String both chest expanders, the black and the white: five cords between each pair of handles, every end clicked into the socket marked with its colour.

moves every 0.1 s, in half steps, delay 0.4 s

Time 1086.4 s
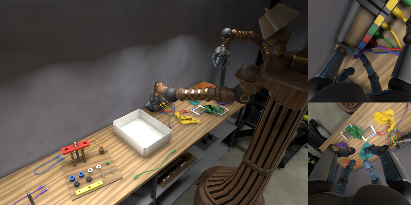C532 R649664675500600500421500562044t500468678i531500679m500531678r468500679e745614710 L513775666490598517584499554163t500648655i516500678m500466632r487500678e539671557

L499506496502500502500
hold
hold
L502498498e501494510
L502492498e501494506
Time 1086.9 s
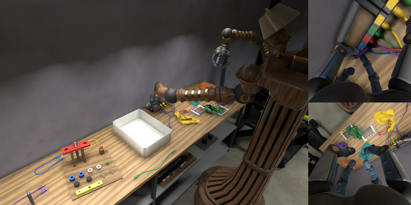C532 R649664675499600500421500562044t500468678i531500679m500531678r468500679e745614710 L513776666489597520585499553163t500648655i516501678m500466632r487500677e539672555

L500486498e501496506
L499482496
hold
L502494498
hold
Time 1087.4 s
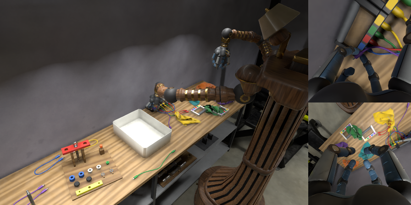C532 R648664675500600500421500562044t500468678i531500679m500531678r468500679e745614710 L513776666488597520585499553163t500648655i516500678m500466632r487500678e538671555

hold
hold
hold
hold
Li484500490r516500490
hold
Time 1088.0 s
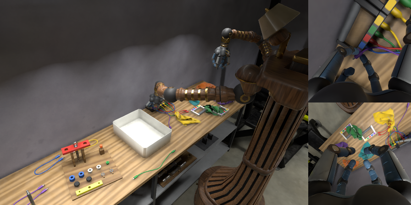C532 R649664675500600500421500562044t500468678i531500679m500531678r468500679e745614710 L513774666488597520585499553163t500648655i516500678m500466632r487500678e538670554

hold
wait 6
L503498495500510500500
L505498493500520500500
L507498491500528500500
L508498489498534500500
